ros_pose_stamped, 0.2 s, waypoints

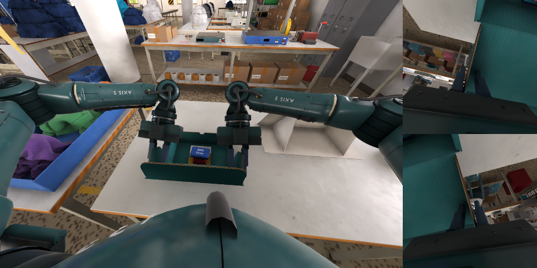R 303 -71 959, -72 -7 -69, 4 -100 5, 22. L 302 155 955, -72 8 -69, -6 -100 -6, 22. Base. Head 6 45. Camera 110 8 1288, 70 7 -71, 10 -99 0
right_pose: {position: {x: 0.3033, y: -0.0706, z: 0.9587}, orientation: {x: 0.919, y: 0.009, z: -0.393, w: 0.032}}
right_gripper: {position: 0.0218}
left_pose: {position: {x: 0.3022, y: 0.1549, z: 0.9552}, orientation: {x: -0.920, y: 0.016, z: 0.390, w: 0.037}}
left_gripper: {position: 0.0222}
base: {forward: 0.0000, left: 0.0000, turn_left: 0.000}
head: {pan: 0.101, tilt: 0.787}

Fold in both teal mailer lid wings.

right_pose: {position: {x: 0.3022, y: -0.0730, z: 0.9577}, orientation: {x: 0.918, y: -0.030, z: -0.391, w: -0.056}}
right_gripper: {position: 0.0215}
left_pose: {position: {x: 0.3011, y: 0.1581, z: 0.9542}, orientation: {x: -0.918, y: -0.022, z: 0.392, w: -0.051}}
left_gripper: {position: 0.0220}
base: {forward: 0.0001, left: 0.0001, turn_left: 0.000}
